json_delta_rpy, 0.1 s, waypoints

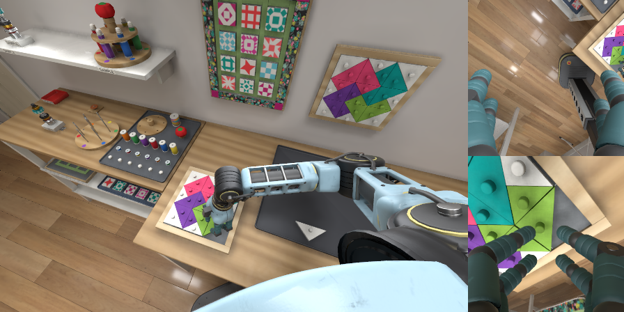R 336 -44 71, -1 23 -97, -99 -11 -2, 21, tips 19 -18 131, 19 19 131, -19 19 131, -19 -19 131. L 472 392 552, 0 0 -100, 0 -100 0, 112, tips 19 66 131, 19 -66 131, -19 -66 131, -19 66 131. Base. Head -21 52. Camera 124 -25 684, 57 -22 -79, -36 -93 0

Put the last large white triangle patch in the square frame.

{"right": {"position": {"x": -31.3, "y": -71.2, "z": 2.4}, "rotation": {"roll": 0.5, "pitch": 0.1, "yaw": 0.6}, "thumb": {"thumb_x": 0.0, "thumb_y": -0.7, "thumb_z": 0.5}, "index": {"index_x": 0.0, "index_y": 0.4, "index_z": 0.5}, "middle": {"middle_x": 0.0, "middle_y": 0.1, "middle_z": -0.1}, "ring": {"ring_x": 0.0, "ring_y": 0.7, "ring_z": -0.1}}, "left": {"position": {"x": 0.0, "y": -0.2, "z": 0.1}, "rotation": {"roll": 0.1, "pitch": -0.1, "yaw": 0.0}}, "base": {"forward": -0.2, "left": -0.1, "turn_left": 0.0}, "head": {"pan": 0.5, "tilt": -0.3}}
